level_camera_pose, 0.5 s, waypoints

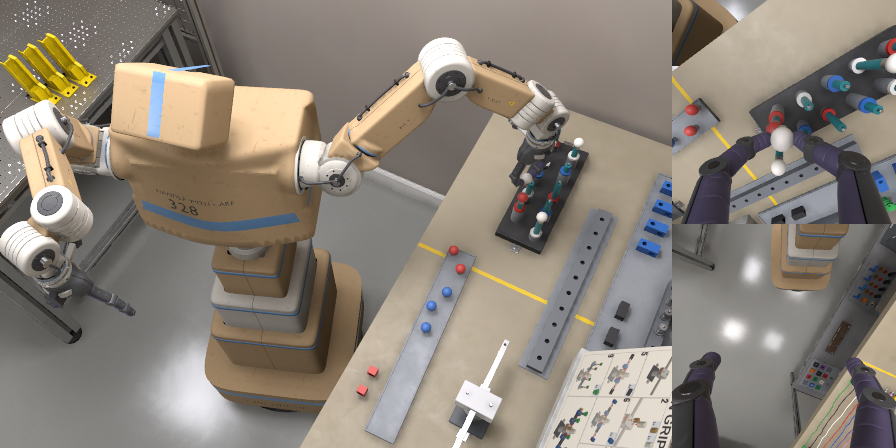R -547 1108 473, 0 100 0, 99 0 -14, 126, tips 0 -74 146, 0 74 147. L 335 1338 861, -1 100 -1, 85 1 52, 18, tips 0 16 145, 0 -19 146. Base. Camera 2365, -7 87 49, 100 8 0
R363777368500600500599500486126t500500500i500500500 L584835465499600499585501552018t500500500i500500500 B500500500

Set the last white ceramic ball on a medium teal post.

L590843474500600499589500546003t500480491i500530486
